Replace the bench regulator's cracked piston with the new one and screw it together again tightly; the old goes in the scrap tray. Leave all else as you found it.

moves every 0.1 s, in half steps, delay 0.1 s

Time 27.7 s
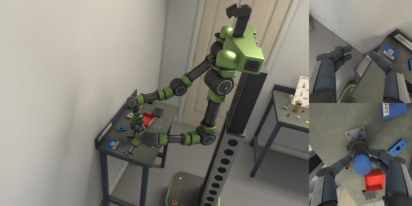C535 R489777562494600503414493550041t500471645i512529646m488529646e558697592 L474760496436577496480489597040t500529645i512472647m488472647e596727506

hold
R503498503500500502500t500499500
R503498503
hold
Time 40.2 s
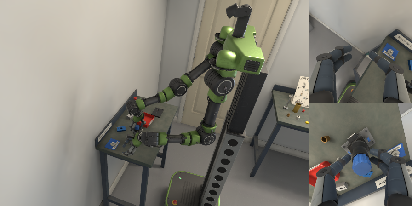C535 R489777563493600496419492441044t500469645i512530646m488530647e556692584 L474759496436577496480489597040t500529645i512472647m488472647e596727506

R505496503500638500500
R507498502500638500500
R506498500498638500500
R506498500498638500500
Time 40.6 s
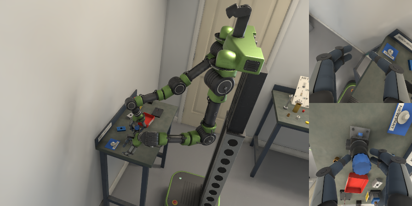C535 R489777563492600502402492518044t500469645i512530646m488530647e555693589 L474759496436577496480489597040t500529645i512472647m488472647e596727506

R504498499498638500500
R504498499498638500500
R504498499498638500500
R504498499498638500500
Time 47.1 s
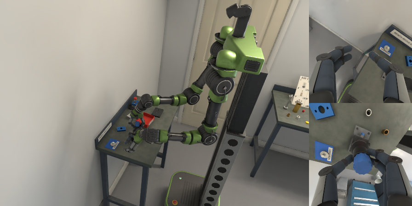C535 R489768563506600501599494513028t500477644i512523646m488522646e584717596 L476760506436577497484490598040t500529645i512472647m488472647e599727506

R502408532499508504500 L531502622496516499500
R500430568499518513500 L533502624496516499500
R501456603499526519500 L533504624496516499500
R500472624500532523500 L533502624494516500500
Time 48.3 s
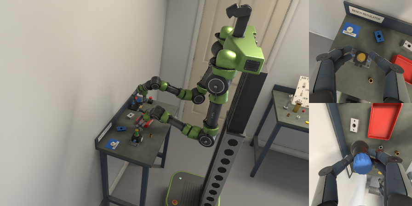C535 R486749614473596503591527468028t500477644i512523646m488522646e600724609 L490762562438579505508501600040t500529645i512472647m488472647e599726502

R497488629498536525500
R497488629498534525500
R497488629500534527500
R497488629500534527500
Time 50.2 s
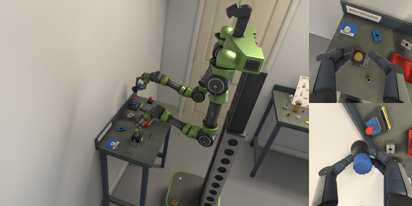C535 R484745663448583520555550433028t500477644i512523646m488522646e604724617 L490762564439579505509500600040t500529645i512472647m488472647e599727502

hold
hold
L502520500t500501500i500499500m500499500
L502544500
L504564499
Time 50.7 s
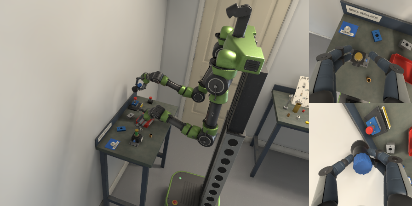C535 R484745663448583520555550433028t500477644i512523646m488522646e604724617 L490764564439579505509500600040t500529645i512472647m488472647e599727502

L501568498
L501568498
L501566498
L502562500
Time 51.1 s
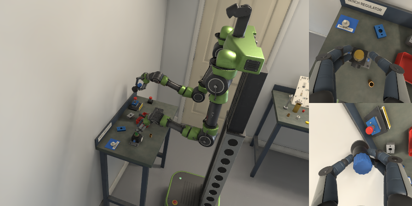C535 R484745663448583520555550433028t500477644i512523646m488522646e604724617 L490775564439579505509500600041t500530645i512471647m488471647e599726502

L502554500
L502536500
L502518500
hold
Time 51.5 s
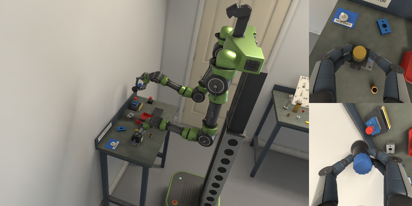C535 R484745663448583520555550433028t500477644i512523646m488522646e604724617 L490784564439579505509500600041t500530645i512471647m488471647e598727502

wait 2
Lt500496500i500504500m500504500
Lt500489500i500512500m500512500
Lt500489500i500512500m500512500
Lt500488500i500512500m500512500
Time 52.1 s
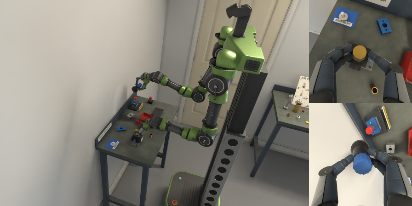C535 R484745663448583520555550433028t500477644i512523646m488522646e604724617 L490784564439579505509500600034t500526645i512475647m488475647e598727502

Ri500472488 Lt500498499i500502499m500502499
Lt500495498i500504498m500504498
Lt500492496i500507497m500507497
Lt500490496i500508497m500509497
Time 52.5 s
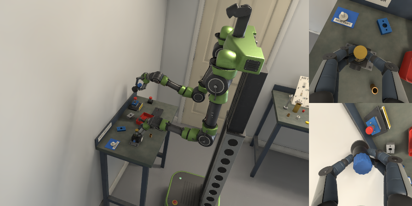C535 R484745663448583520555550433028t500477644i512523646m488522646e604724617 L490784564439579505509500600018t500518645i512483646m488482646e598727502

L502496500t500491497
L502480500t500496499i500505499m500506499
L500460500
L484446502
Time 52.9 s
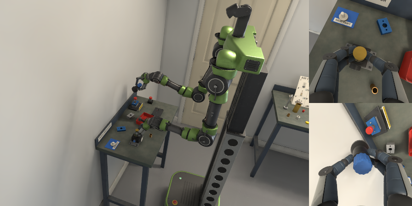C535 R484745663448583520555550433028t500477644i512523646m488522646e604724617 L490784564439579505509500600015t500516644i512484646m488483646e598727502

L460444506500500498500
L427464512499502494500t500495498m500505498
L399488517498500492500t500494498
L381506519498500490500t500493498i500506498m500506498
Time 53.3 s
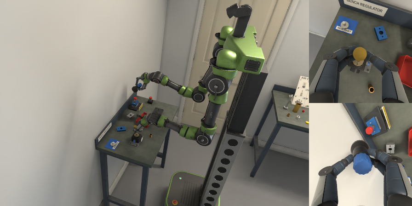C535 R484744663448583520554550433028t500477644i512523646m488522646e604724617 L485775565440580505510501600015t500516644i512484646m488484646e593727505

L375514521498500490500t500492497m500507497
L381522519498500492500t500491497i500507497
L393534517496500493500i500508497m500508497
L424558511t500491497
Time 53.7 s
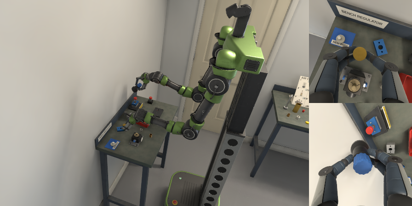C535 R483745663448583520555550433028t500477644i512523646m488522646e604724617 L464778568444583504510501600014t500516644i512484646m488484646e573724514

L454578507
L484586502
L496576499
L501558498
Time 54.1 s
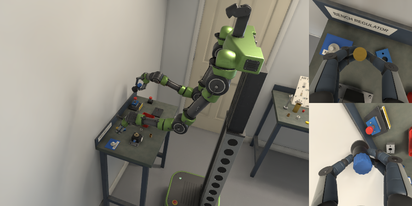C535 R484745663448583520555550433028t500477644i512523646m488522646e604725616 L453792570446584503510503600014t500516644i512485646m488484646e558718519

L504540499
L504520499
L504508499
hold
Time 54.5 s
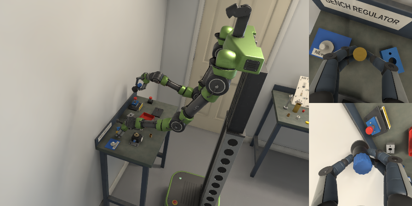C535 R484745663448583520555550433028t500477644i512523646m488522646e604725616 L453798570446584503510503600014t500516644i512485646m488484646e556717520

hold
hold
Lt500495499i500504499m500504499
Rt500530487 Lt500499500i500501500m500501500
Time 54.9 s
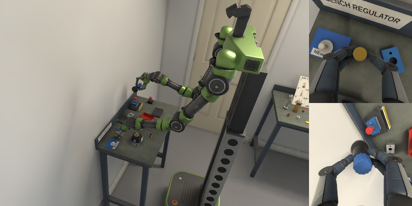C535 R484745663448583520555550433028t500477644i512523646m488522646e604724616 L453799570446584503510503600014t500516644i512485646m488484646e555717520

L502498500t500501500i500498500m500498500
Lt500503500i500497500m500497500
Lt500504500i500496500m500496500
Lt500508500i500492500m500492500
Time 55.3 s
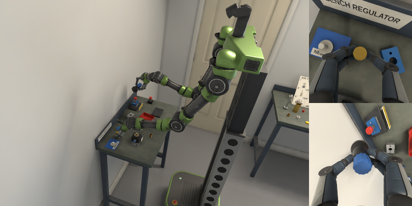C535 R484745663448583520555550433028t500477644i512523646m488521646e604724616 L453799570446584503510503600019t500518645i512482646m488482646e555717520

hold
Lt500505500
hold
Lt500502500
Li500499500m500499500
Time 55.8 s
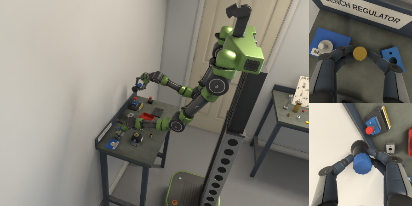C535 R484745663448583520555550433028t500477644i512523646m488521646e604724616 L453799570446584503510503600035t500526645i512475646m488475646e555717520

hold
L502484500
L502462500
L502436500501500496500
L502416500500500490500
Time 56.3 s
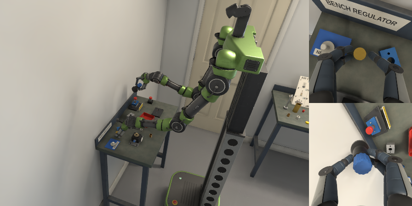C535 R484745663448583520555550433028t500477644i512523646m488521646e604724616 L453795570446584503510503599036t500527645i512474646m488474646e556718520

L510408498497500480500
L523410494495500470500
L549428488493498465500
L576452483492498461500
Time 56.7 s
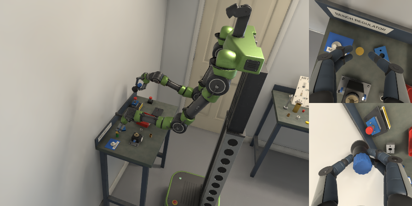C535 R484745663448583520555550433028t500477644i512523646m488521646e604724616 L455781570456590502510503599036t500527645i512474646m488474646e558718519

L600476479492498461500
L614490480492498461500
L616496479492498461500
L614498480493498463500
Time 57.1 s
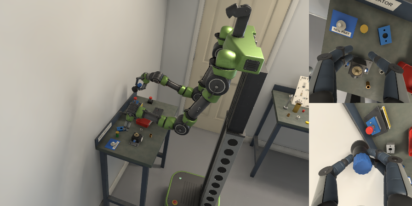C535 R484745663448583520555550433028t500477644i512523646m488521646e604725616 L472777566478597497510505599036t500527645i512474646m488474646e562720518

L601500483494498467500
L579500486495498472500
L555500490497500480500
hold
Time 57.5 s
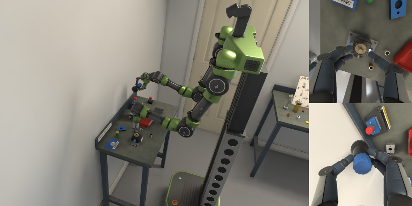C535 R484745663448583520555550433028t500477644i512523646m488521646e604724617 L488777564496600494510507599036t500527645i512474646m488474646e568723516

L514500497
hold
hold
L502514500500498500500t500497500i500504500m500504500
L500528500
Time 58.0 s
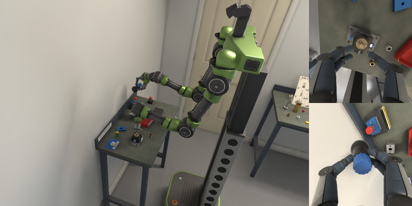C535 R484745663448583520555550433028t500477644i512523646m488521646e604724617 L491777563499600493510507599036t500527645i512474646m488474646e569723515

L502536500t500496500i500504500m500505500
L502536500t500497500i500504500m500504500
L502532500t500497500i500504500m500504500
L502528500t500497500i500504500m500504500
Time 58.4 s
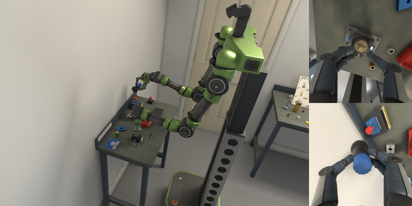C535 R484745663448583520555550433028t500477644i512523646m488521646e604724617 L491783563499600493509507599027t500523645i512479646m488479646e569723515

L501518498t500497500
Lt500499500
Lt500490497i500508498m500508498
L502500500t500499500i500502500m500502500
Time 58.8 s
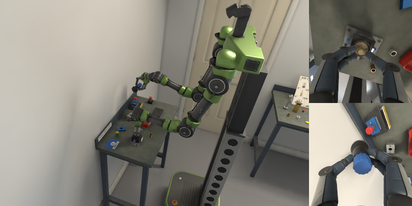C535 R484745663448583520555550433028t500477644i512523646m488521646e604724617 L491786563499600493509507599020t500520645i512482646m488483646e569723515

Lt500490496i500508497m500508497
Lt500503502i500497501m500496501
Lt500500502i500502501m500502501
Lt500506503i500497502
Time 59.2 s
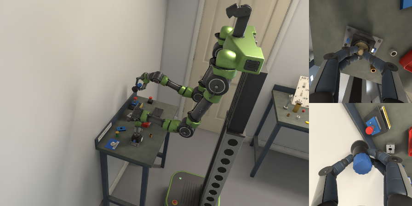C535 R484745663448583520555550433028t500477644i512523646m488521646e604724617 L491786563499600493509507599011t500515644i512486645m488487645e569723515

L502500500i500498501m500503501
L502502500m500504500
Lm500505500
Lm500505500
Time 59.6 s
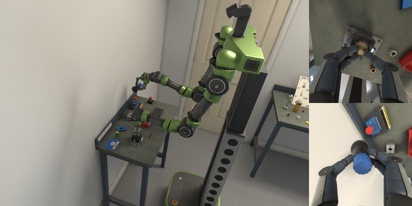C535 R484745663448583520555550433028t500477644i512523646m488521646e604724617 L491786563499600493509507599014t500518645i512484647m488489647e569723515

Rm500473488 L502504500m500505500
Lt500496499i500504499m500503499
Lt500485494i500513495m500510495
Lt500476488i500521491m500517490
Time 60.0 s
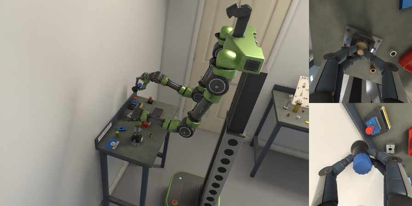C535 R484745663448583520555550433028t500477644i512523646m488521645e604724617 L491786563499600494509506599009t500516645i512485647m488494646e569723515

L501502498t500476487i500521490m500518490
Li500521490
L501496498t500480489i500522490
L501488498
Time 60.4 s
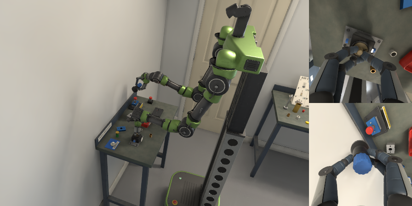C535 R484745663448583520555550433028t500477644i512523646m488521645e604724617 L491787564499600493509507599000t500509642i512487645m488504641e569723515

L501480498m500509495
L501474498
L502466500t500481490i500523489m500510495
L504462499
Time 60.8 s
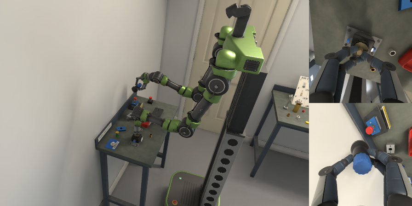C535 R484745663448583520555550433028t500477644i512523646m488521645e604725617 L490784563499600493509507599000t500508642i512487646m488504642e569723515

L502464500
L502476500
hold
hold
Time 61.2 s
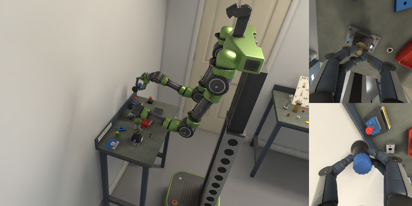C535 R484745663448583520555550433028t500477644i512523646m488521645e604724616 L491779563499600493509507599000t500508642i512487646m488504642e569723515

hold
hold
L510498522500502500500t500486494i500520491m500507496
L516498548500506500500t500489495i500518492m500505497
L525500582498510500500t500491496i500516493m500503498
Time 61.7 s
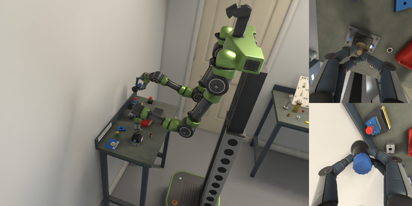C535 R484745663448583520555550433028t500477644i512523646m488521645e604724617 L491779564499600493509507599000t500509642i512487646m488504642e569723515

L531500606498512500500t500492497i500515494m500502499
L536498621500516500500t500493498m500502499
L538498627502516500500i500514494m500502499
L538498629502516500500i500513495
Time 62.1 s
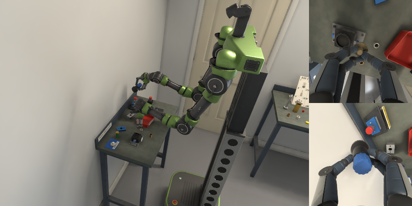C535 R484745663448583520555550433028t500477644i512523646m488521645e604724617 L496779583499600492517508598000t500510643i512487646m488503642e566721524

L538498629500516500500
L538500629500516500500t500493497
L537508625502516501500m500501500
L533534607502514501500
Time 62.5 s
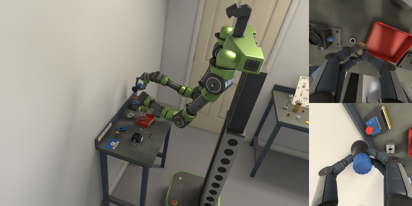C535 R484745663448583520555550433028t500477644i512523646m488521645e604724617 L501779602498600492526508596000t500510643i512487646m488503642e563717532

L527560582502512500500t500493498
L518578547
L509580520
L503568503
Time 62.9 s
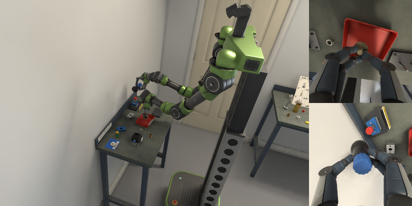C535 R484745663448583520554550433028t500477644i512523646m488521645e604724616 L506789619498600492533508594000t500510644i512487646m488502643e557710545

L501548498
L501526496
hold
hold
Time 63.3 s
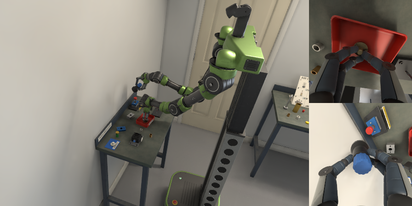C535 R484745663448583520555550433028t500477644i512523646m488521645e604724616 L506797619498600493533508594000t500510644i512487646m488502643e556708547

L501498498500500502500
hold
hold
hold
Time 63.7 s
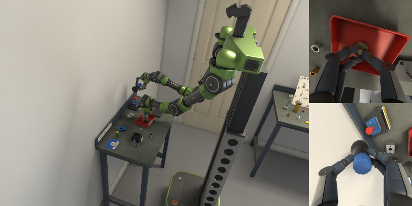C535 R484745663448583520555550433028t500477644i512523646m488521645e604725616 L506798619497600493533507594000t500510644i512487646m488502643e556708547

L503500497t500496499i500507498
Lt500501500i500501500m500501500
Lt500502500i500499500m500498500
L503494497t500503500i500497500m500497500
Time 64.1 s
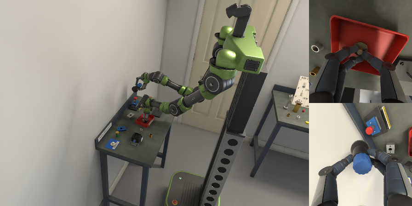C535 R484745663448583520555550433028t500477644i512523646m488521645e604724616 L506798619497600493533507594000t500511644i512486647m488502643e556708547

L501474498t500504500i500496499m500495500
L500448498t500506500i500495499m500489501
Rt500530488i500471487 L496418493500498500500t500505501i500497500m500485503
L489404482500492500500t500503501i500500501m500487503
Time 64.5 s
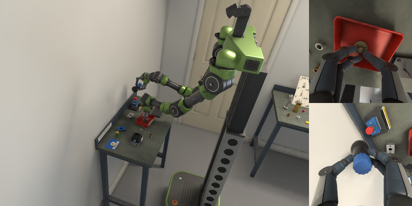C535 R484745663448583520555550433028t500477644i512523646m488521645e604725616 L506793619497600493533507594010t500516644i512482646m488495644e557709545

L468416456500480500500m500491502
L445442427500470500500i500501500m500495501
L427470407500460500500
L418488397500456500500
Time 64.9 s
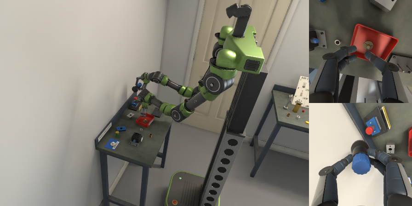C535 R484745663448583520555550433028t500476645i512522645m488521645e604724616 L500780611498600493521507597018t500518645i512483647m488484646e559713539

L416494395500454500500
L416498395500454500500
L418498395500456500500
Rt500532486i500473488m500475488 L418498397498456500500
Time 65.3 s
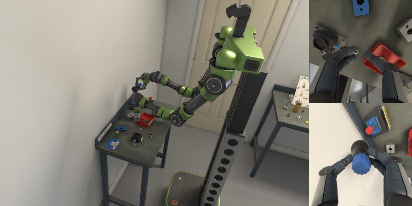C535 R484745663448583520555550433028t500476645i512522645m488520645e604724616 L485779594500600493495507600018t500518645i512483647m488483646e557715531

L418498395498454500500
L416498395498454500500
L416498395500454502500
L417496397500456502500
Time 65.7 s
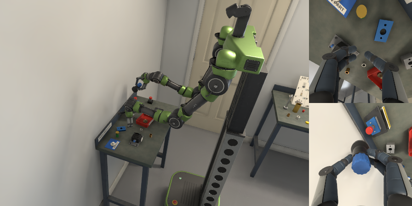C535 R484745663448583520555550433028t500476645i512522645m488520645e604724616 L471779576503600493468507595018t500518645i512483647m488483646e553715526

L418498397500456502500
L418498397498456500500
L421506400498456500500
L427516407498458500500
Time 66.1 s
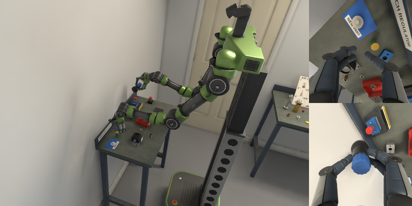C535 R484745663448583520555550433028t500476645i512522645m488520645e604725616 L457779559504600494445507583018t500518645i512483647m488483646e547713521

L445534429500470502500
L468542454500482502500
L488536478499492502500
hold
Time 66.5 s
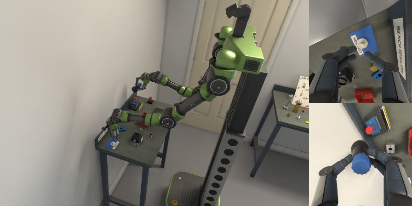C535 R484745663448583520555550433028t500476645i512522645m488520645e604725616 L447785547505600495432507573018t500518645i512483647m488483646e540709518

L502504500
hold
L502498501500500500500
L502498500
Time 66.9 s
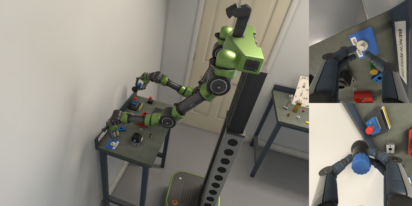C535 R484745663448583520555550433028t500476645i512522645m488520645e604725616 L447787547505600494431507572018t500518645i512483647m488483646e539708518

hold
L500508502
L499524504502500500500
L498538507
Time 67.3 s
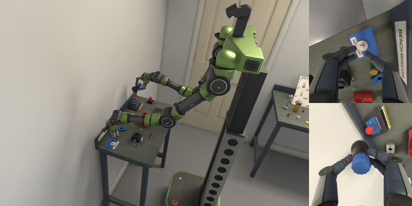C535 R484745663448583520555550433028t500476645i512522645m488520645e604725616 L447788547505600494431507572018t500518645i512483647m488483646e538708518

L497542505
L499540504
L500534502
L504526499
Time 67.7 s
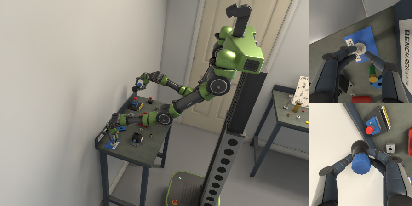C535 R484745663448583520555550433028t500476645i512522645m488520645e604725616 L446795548505600495431507572018t500518645i512483647m488483646e534704519

L504514499
hold
hold
hold
